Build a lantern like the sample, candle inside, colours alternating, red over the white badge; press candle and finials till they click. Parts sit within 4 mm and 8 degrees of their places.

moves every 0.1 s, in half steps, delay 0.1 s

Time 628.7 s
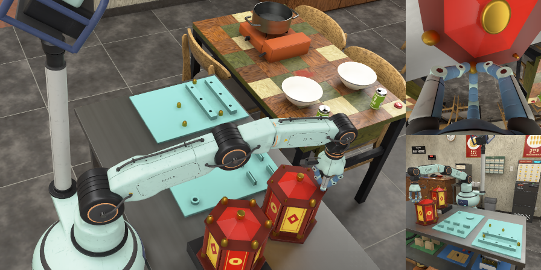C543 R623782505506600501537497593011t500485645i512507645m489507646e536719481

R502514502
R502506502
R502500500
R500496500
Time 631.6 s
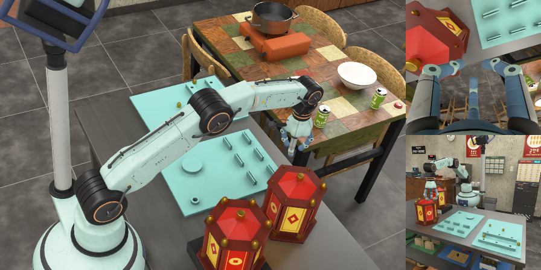C543 R598773539504600501537498593038t500473646i523514646m477514646e521701495

R432534573502500502500
R430534573
R431534569500500502500
R429534568
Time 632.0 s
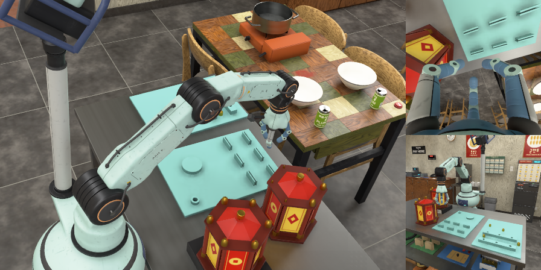C543 R583781555504600501537498593038t500473646i523514646m477514646e514697502

R426536570
R429532566
R429532566
R427534566502500502500
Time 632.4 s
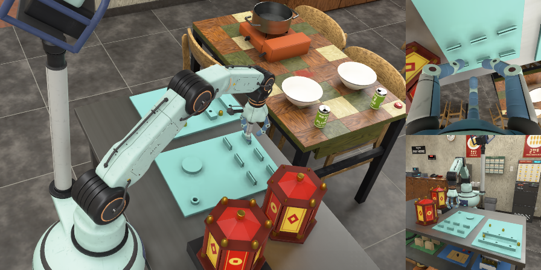C543 R567788570503600500537499593038t500473646i523514646m477514646e507697510

R425536568
R425534566500500502500
R425534566
R427534564
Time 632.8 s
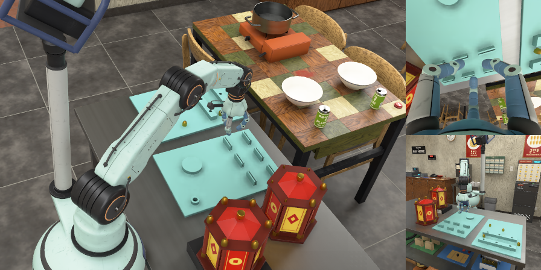C543 R550796585502600500537499593038t500473646i523514646m477514646e501700519

R427532566
R427534568
R427534566502500502500
R427534568
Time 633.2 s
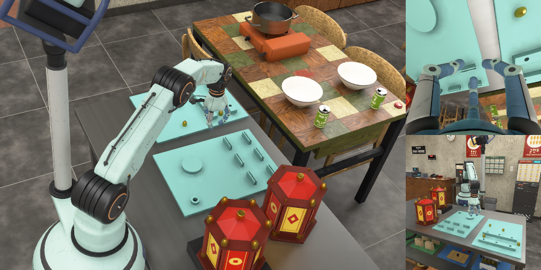C543 R533804599502600500537499593038t500473646i523514646m477514646e494706528

R427534568
R429534568
R431536567
R440538560500500502500
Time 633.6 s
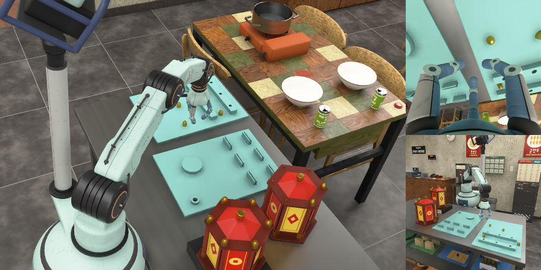C543 R517811614501600500537499593038t500473646i523514646m477514646e487717537

R458538543
R475534526
R490520512
hold
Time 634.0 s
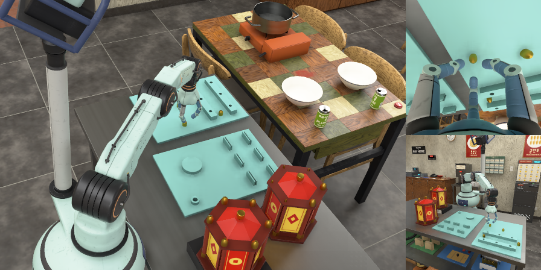C543 R509819622500600499537500593038t500473646i523514646m477514646e482731543

hold
hold
R498516498t500505500i496498500m503498500
R494530497
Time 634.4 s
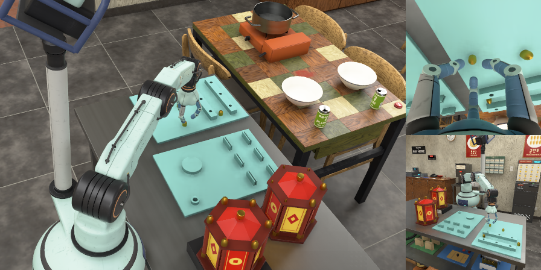C543 R509820623500600500537500593038t500473646i523514646m477514646e482732543

R496532497t500505500i496497500
R498528498t500505500i496497500m503498500
Rt500505500i496497500m503498500
R500504500t500505500i496498500m503498500
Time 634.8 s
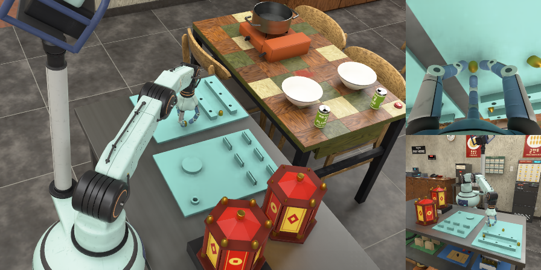C543 R508826622500600500537500593026t500480646i518510646m481511646e482734544

Rt500505500i496498500m503498500
Rt500505500i496498500m503498500
Rt500505500i496498500m503498500
Rt500499500i500499500m503498501
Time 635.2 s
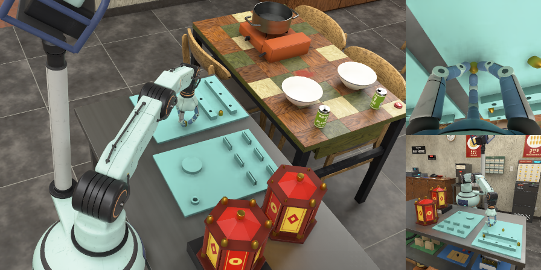C543 R508826622500600500537500593017t500485647i514509647m484509646e482735544

Ri501500500m503498501
Rm504498500
Rt500504499i495497498m504498498
Rt500509497i489494495m508495495
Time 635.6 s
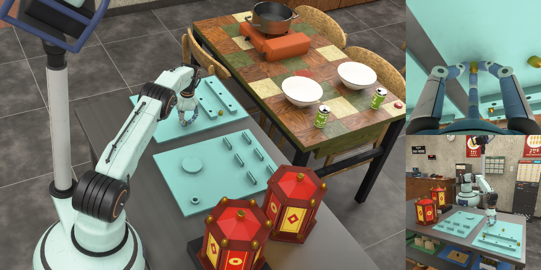C543 R508826622500600500537500593016t500484647i515509647m487508647e482734544

R500498500i489494495m508495495
R500482500t500509496i488493494m510494494
R500462500t500510495i487492493m512494493
R500436498
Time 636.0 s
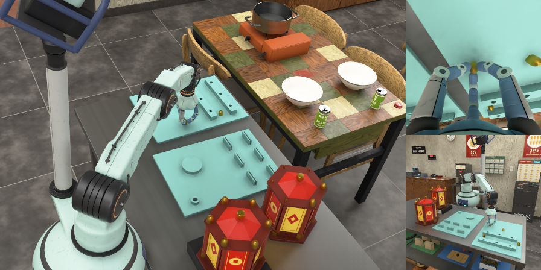C543 R508823622500600500537500593013t500486647i513508647m487507646e482733544

R505418495
R520420481500498500500
R537436466500496500500
R554454451500494500500
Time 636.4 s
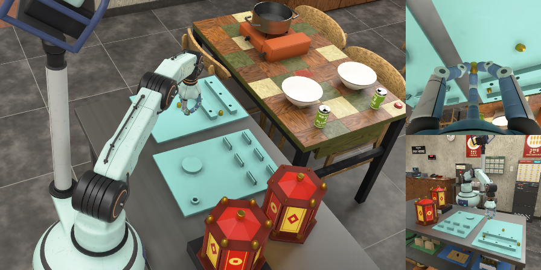C543 R511807619501600501536499593012t500486646i513508647m488507646e482722541

R568464437498494498500
R571472432498492498500
R573474432498490500500m511494494
R576474430498490500500
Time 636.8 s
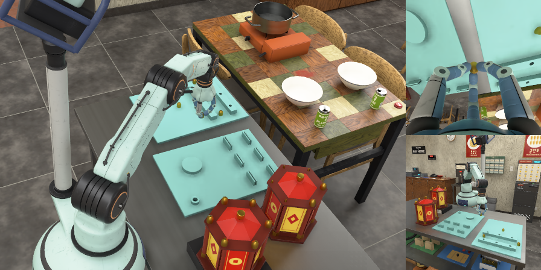C543 R526800605502600501531499595012t500486646i513508647m488507646e488709532

R573474432500490498500
R574474430500488498500
R574474430498488498500
R573474432498488498500
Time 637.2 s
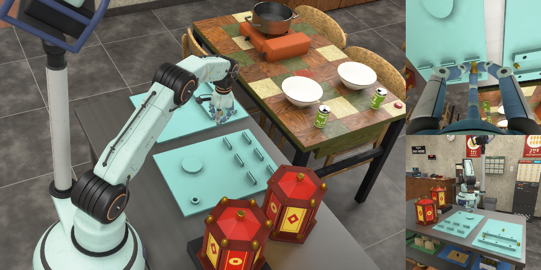C543 R542794590502600501523498597012t500486646i513508647m488507646e496700523

R576474430498488500500
R576474430498488500500
R573474434500488498500m511495494
R575474432500486498500
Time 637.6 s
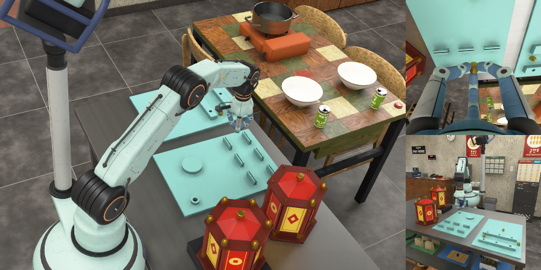C543 R559788575503600501514499599012t500486646i513508647m488507646e502696514

R576474430498486498500
R576474430498488498500
R573474432500488498500
R574474430500488498500
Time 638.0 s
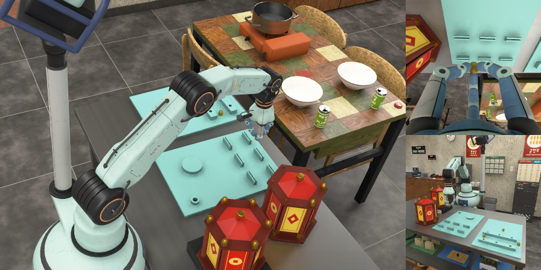C543 R576782560504600501504499600012t500487646i513508647m488507646e508695506

R573474432500488498500
R573476432498488498500
R573476432498490498500
R573474432500490498500
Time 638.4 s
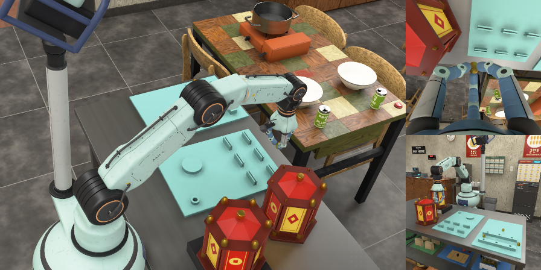C543 R592777545505600502494498600012t500487646i513508647m488507646e516697499

R573474432500490498500
R571478436500492498500
R568484439500494498500t500511494i485491491m512494493
R553498453i486492492m511494494
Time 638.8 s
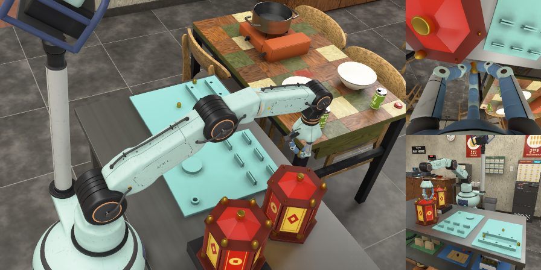C543 R608771530505600503488498599012t500487646i513508647m488507646e524704492

R534512472498498498500t499512494i484491491m513493493
R517512487t499510495i486492492m511494494
Ri487492492m511495494
R500500498500500500500
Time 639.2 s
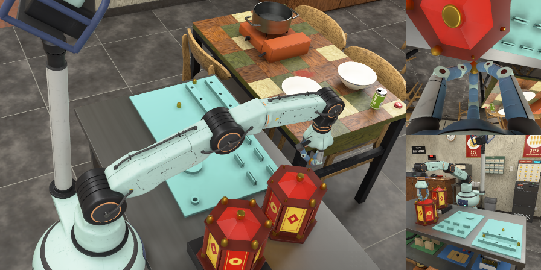C543 R614773524506600502486498599012t500487646i513508647m488507646e530713490

hold
R500500500
R500502500t499511495i485490491m513493493
R498512498t499516491i478487486m519489488
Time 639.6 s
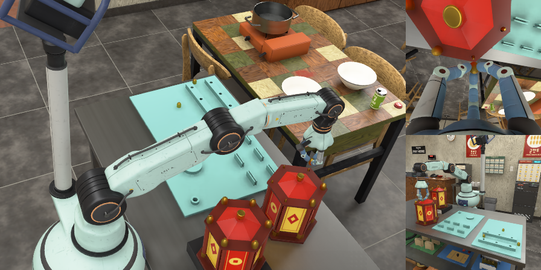C543 R614773524506600503486498599012t500487646i513508646m488508646e530713490

R497522493t499517491i478486485m520489487
R499522494t499517490
R500518498t499517490
R502518500499500504500
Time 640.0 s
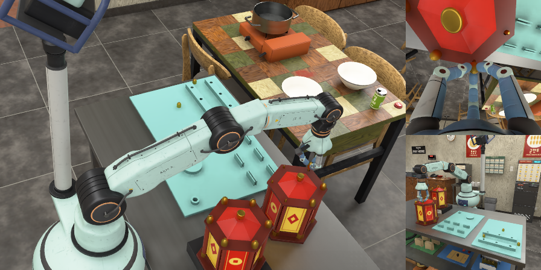C543 R614777523506600502486498599011t500488646i512508646m488507646e530711489

R504518503497500508500
R502522500
R500520500497500504500t499518490i476486483m522489486
R498516500t499517491i478487485m520490487
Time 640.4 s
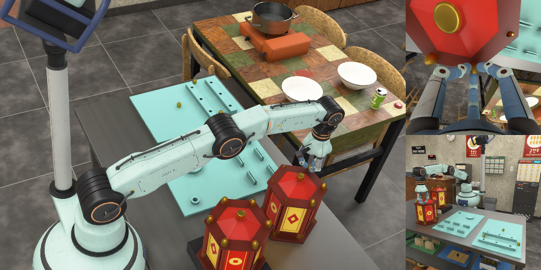C543 R615781523502600501486500599011t500488646i512508646m488507646e532718490

R500520500t499519489i475485482m523488484
R502522500t499521487i473483479m526486481
Rt499523485i471482476m529485479
Rt500523486i471482477m528483478
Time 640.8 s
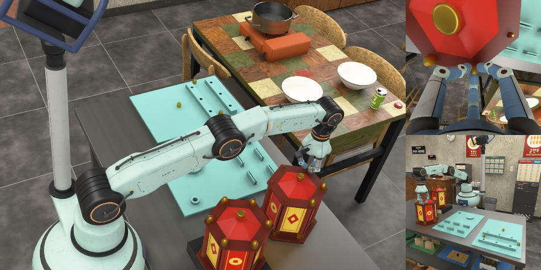C543 R614781523502600501486500599011t500488645i512509646m488507646e533719490

hold
R502518500
R502512500
R502506500
